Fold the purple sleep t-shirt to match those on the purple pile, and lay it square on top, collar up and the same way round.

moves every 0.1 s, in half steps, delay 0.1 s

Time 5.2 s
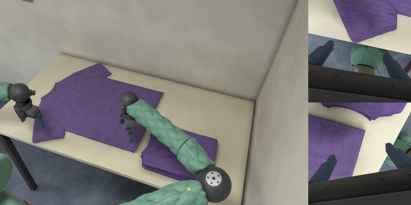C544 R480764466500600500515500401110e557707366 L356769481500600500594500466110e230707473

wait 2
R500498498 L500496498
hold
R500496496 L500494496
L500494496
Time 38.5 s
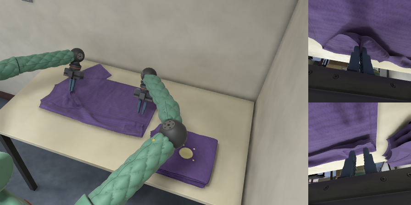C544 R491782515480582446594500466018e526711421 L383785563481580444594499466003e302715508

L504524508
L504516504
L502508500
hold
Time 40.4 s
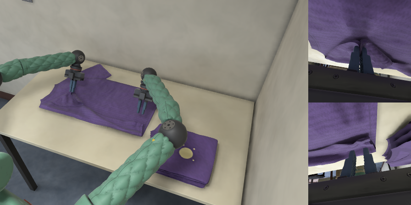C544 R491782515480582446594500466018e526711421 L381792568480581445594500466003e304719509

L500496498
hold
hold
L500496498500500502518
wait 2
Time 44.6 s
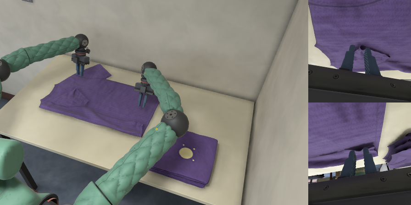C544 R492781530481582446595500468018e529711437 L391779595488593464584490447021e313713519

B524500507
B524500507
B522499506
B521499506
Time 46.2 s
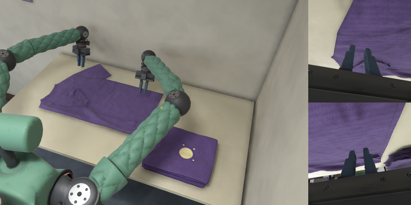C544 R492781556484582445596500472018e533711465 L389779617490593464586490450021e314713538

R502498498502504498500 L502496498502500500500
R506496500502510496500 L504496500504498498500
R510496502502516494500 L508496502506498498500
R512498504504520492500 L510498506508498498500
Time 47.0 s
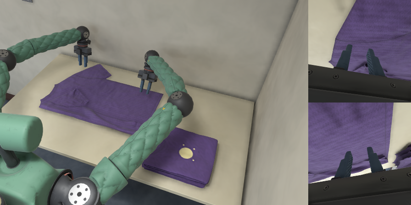C544 R495782558480585452588494452034e536710462 L392779619493596471587492452033e314712537

R518496508506534488500e498498500 L516498512514496496500
R518498508506534486500e498502502 L516500512514496496500
R516500508506532486500e498504502 L516500512514496496500
R518498508508534488500e500500500 L516500512514496496500
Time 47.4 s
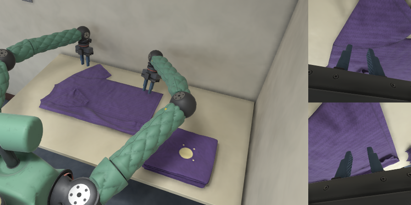C544 R499782560477589461573489432034e539707458 L396780622496598481589494454033e313711537

R518496508508532488500 L516498512514496496500
R518496506508532488500 L516500512514496496500
R516498506506532488500 L516500512514496494500
R518500508506534486500 L516500512512496494500
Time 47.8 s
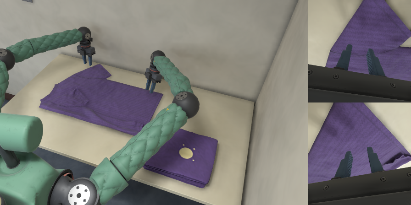C544 R503782562478593472553487416034e541704455 L399780625499600491590497456033e313711537

R516498510506534486500 L516500512514496496500e526508506
R516496508508534486500 L518500512514496496500
R516496506508532488500 L518498512514494496500
R518498506506532488500e490496508 L516500512514496496500
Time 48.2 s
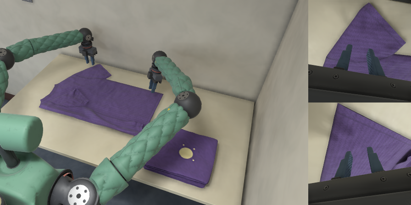C544 R507782564481596481529487405034e542701452 L403781629503600501591497458033e313710537

R518498510506534488500e486492512 L516500512514496496500
R516498510508532486500 L516500512514496496500
R518498508508532486500 L516500512514496496500
R518498506506534488500e496512510 L516500512514496496500
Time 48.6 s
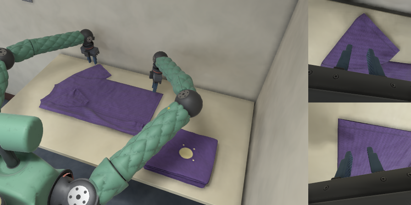C544 R510783567487599490505490401034e542696450 L407782631506599510592499461033e313709537

R518498508506534488500e500524510 L516500512514496496500
R516500508506532488500e496520514 L516500512512496496500
R514498506506528488500e490508516 L514500510510496496500
R510496504506522490500 L510498508510496496500
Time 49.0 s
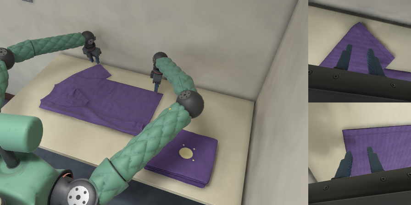C544 R514783568494600496480495402034e543696449 L410783634508598520593500464033e313709537

R506496502504518492500 L508498506508498498500
R504496502502512494500 L506496504506498498500
hold
hold
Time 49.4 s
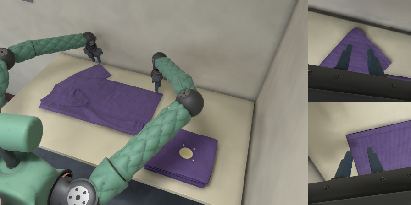C544 R516783570500600500467499406034e542694449 L412783636509596525594500466033e314709537

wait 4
R498496498
hold
hold
R500500498 L500502500
R502506498 L500506502
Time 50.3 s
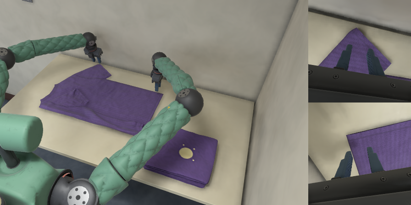C544 R516783570500600500467500406034e542694449 L412783636509596526594500466033e314709537

R504514498 L500514504
R506520498 L502520506498500502500
R506524498502502500500 L502522508
R506524498e502542518 L504520510e542530510
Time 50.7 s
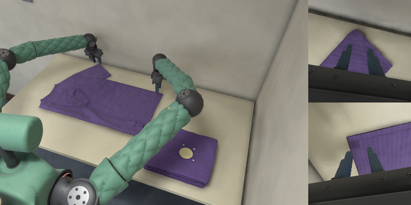C544 R517786570500600500466500406034e543695449 L413786638509596525594500466033e315712538

R506522496e504548518 L502520510498500500500e540530508
R506522496e502546518 L502522508
R506522498e498542520 L502522508
R504520500 L502520508
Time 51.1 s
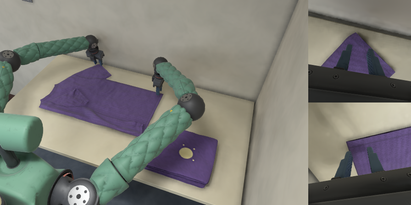C544 R518792569500600500466500406034e545701449 L414791640509597524594500466033e319714538

R504516498 L500514506498500500500
R502510496 L500510504
R500502498
hold
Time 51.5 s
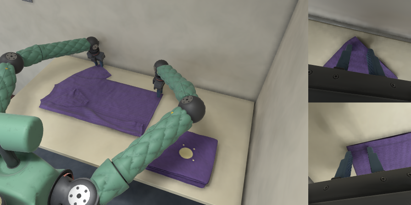C544 R520796569500600500466500406034e546704449 L414796642508597523594500466033e322718539

hold
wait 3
L498498498
L496498498
hold
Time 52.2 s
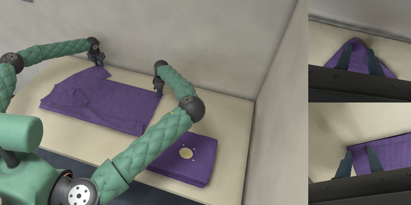C544 R519796570500600500466500406034e546704449 L414796642509597523594500466033e322718539

hold
hold
R500498498
R500502498 L500500500
R500504498 L500502500
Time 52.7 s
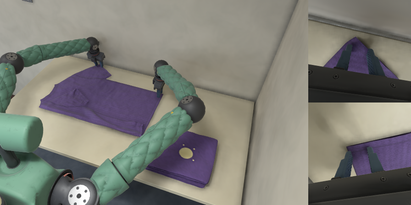C544 R520796570500600500466500406034e546704449 L414796642509597523594500466033e321718539

R498504498 L500504500
R498502498 L498502500
R498502498 L498502500
R500502498 L498502500
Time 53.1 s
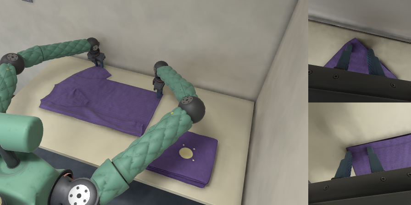C544 R520798570500600500466500406034e546705449 L414797642509597523594500466033e322719539

R500504498
R498504498
hold
hold
R498502498500500500497 L498502498500500502497
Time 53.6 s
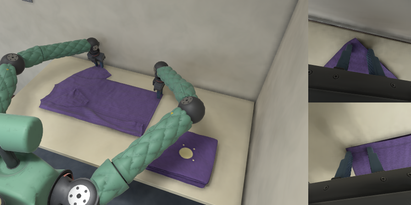C544 R520798569500600500466500406034e546705450 L414798643509597523594500466033e322719539

L498504498
R498502496500500500497 L498504498500500500497
R498504496
R498504496500500500497 L498504496500500500497
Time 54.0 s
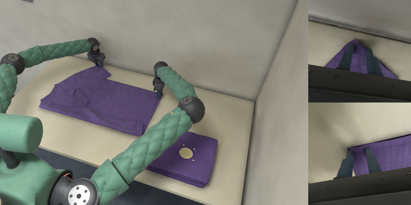C544 R519798569500600500466500406028e546705450 L414798642508597523594500466028e323719539

R498504494
R498504494500500500497 L498504496500500500497
R498502494
R498504494500500500497 L498504496500500500497
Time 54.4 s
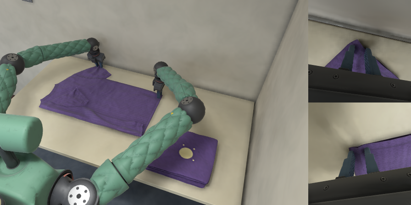C544 R519798569500600500466500406022e546705449 L414798642508597523594500466023e322719539

hold
R498502496500500500497 L496504496500500502497
R498502494
R498504494500500500497 L498504496500500500497
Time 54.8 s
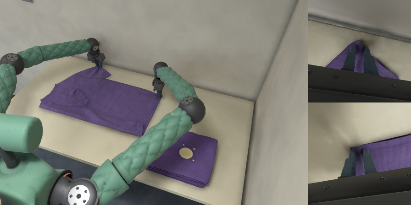C544 R519798568500600500466500406016e546705449 L414798642508597523594500466017e322719539

hold
R498502496500500500497 L496504496500500500497
R498502494
R498504494500500500497 L496504496500500500497
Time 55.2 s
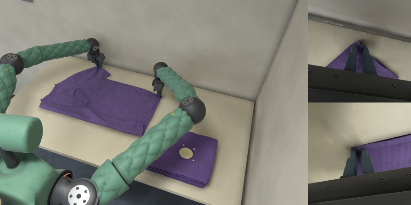C544 R519798568500600500466500406011e547705449 L414798642508597523594500466011e321719539

hold
R496502496500500500497 L498504496500500502497
R496502494 L498504496
R498504494 L498504496500500500500
